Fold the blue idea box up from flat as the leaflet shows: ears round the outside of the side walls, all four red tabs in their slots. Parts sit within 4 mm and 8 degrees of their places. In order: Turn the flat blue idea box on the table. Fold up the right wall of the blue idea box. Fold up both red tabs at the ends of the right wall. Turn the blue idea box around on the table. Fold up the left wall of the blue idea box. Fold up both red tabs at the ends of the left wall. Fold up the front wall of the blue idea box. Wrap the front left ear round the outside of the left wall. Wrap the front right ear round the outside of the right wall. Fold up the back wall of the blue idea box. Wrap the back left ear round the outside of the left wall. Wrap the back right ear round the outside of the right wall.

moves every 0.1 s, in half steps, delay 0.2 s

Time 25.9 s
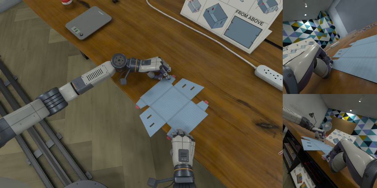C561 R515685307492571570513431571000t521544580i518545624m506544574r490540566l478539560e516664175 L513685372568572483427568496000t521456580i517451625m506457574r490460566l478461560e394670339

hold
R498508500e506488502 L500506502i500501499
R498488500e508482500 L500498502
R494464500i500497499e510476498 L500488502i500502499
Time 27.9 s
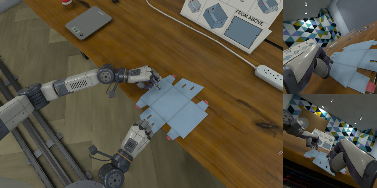C561 R488675316537557573544420540000t521544580i517546624m506544574r490540566l478539560e465706197 L502681357566574488425565492000t521456580i518452625m506457574r490460566l478461560e373670345

hold
Rt500500501i500503501
Rt499501510i498515504
Rt497488533i497535504
Rt495462542i498549500l501500500
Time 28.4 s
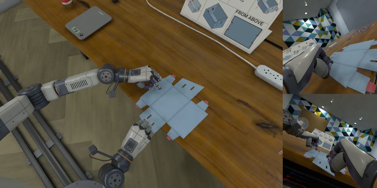C561 R488675316537557573544420540000t521544581i517547624m506544574r490540566l478539560e465706198 L502681358566574488425565492000t521456580i518452625m506457574r490460566l478461560e373670345

Rt495445530i500544496
Rt497459511
Rt499478499
Rt500492498i500502499
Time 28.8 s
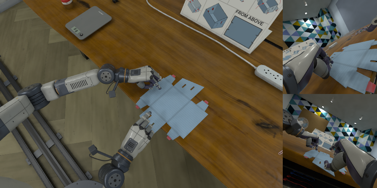C561 R487675316537557573544420540055t516502625i515601625m506544574r490540566l478539560e465706198 L502681358566574488425565492000t521456580i518452625m506457574r490460566l478461560e373670345

hold
hold
hold
R504514508e518496500 L500516502
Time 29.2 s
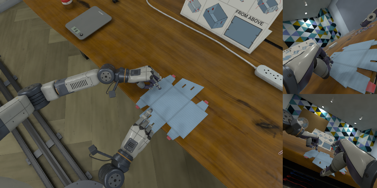C561 R487675316537557573544420540071t515488623i515605624m506544574r490540566l478538560e465706198 L502681358566574488425565492000t521456580i518452625m506457574r490460566l478461560e373670345

R510526516500502500500e528492502 L500532502
R520526520e524492508 L502538502
R522514522e514494514 L502532500
R522500522e514494518 L500520500
